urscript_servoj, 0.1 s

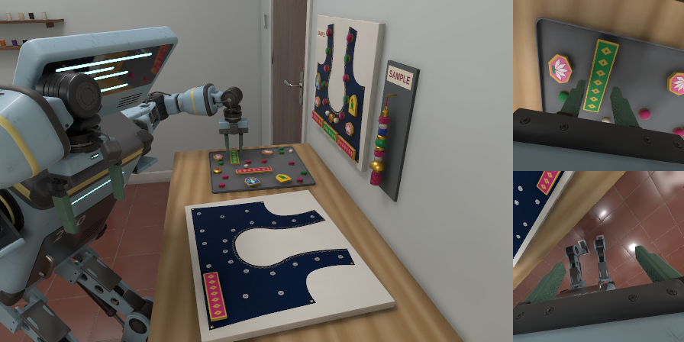R joints 157 40 -74 122 -49 105 -89, 332 -153 249, 0 0 -100, 0 -100 0, 110. L joints 126 119 -83 109 -87 98 -73, 241 641 47, 0 -1 -100, 88 47 0, 41. Torso joints 275. Base. Camera 811 -576 590, -33 84 -43, 93 36 -1
servoj([2.7332, 0.7036, -1.2998, 2.1343, -0.8588, 1.8296, -1.5546]) # right
rq_move(0) # right
servoj([2.1971, 2.0841, -1.4404, 1.8945, -1.5240, 1.7089, -1.2715]) # left
rq_move(161) # left
set_torso([0.275])
set_base([0.000, 0.000, 0.0000])

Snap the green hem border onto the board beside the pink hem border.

servoj([2.1854, 2.0914, -1.4859, 1.9021, -1.5362, 1.6530, -1.2727]) # left
